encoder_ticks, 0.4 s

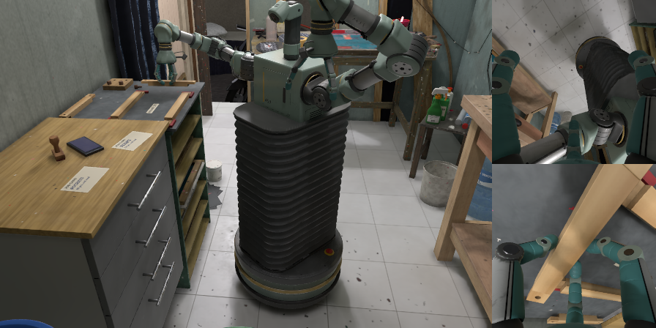R joints 95 105 -70 99 -133 138 80, 249 -607 976, 12 11 -99, 71 69 16, 37, tips 0 -32 146, 19 14 144, -19 14 145. L joints 170 58 -122 104 -117 164 -75, 273 358 1211, 0 0 -100, 68 -74 0, 142, tips 0 82 147, 71 -41 147, -71 -41 147. Torso joints 265. Base. Camera 1109 1082 1599, -53 -68 -51, -78 63 -2
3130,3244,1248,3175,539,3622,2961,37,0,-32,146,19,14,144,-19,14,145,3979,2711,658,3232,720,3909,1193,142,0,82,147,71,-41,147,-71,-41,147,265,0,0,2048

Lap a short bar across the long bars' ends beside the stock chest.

3159,3107,1223,3219,603,3567,3186,22,0,-23,144,16,9,143,-16,9,143,3980,2712,658,3232,720,3910,1193,142,0,82,147,71,-41,147,-71,-41,147,265,0,0,2048
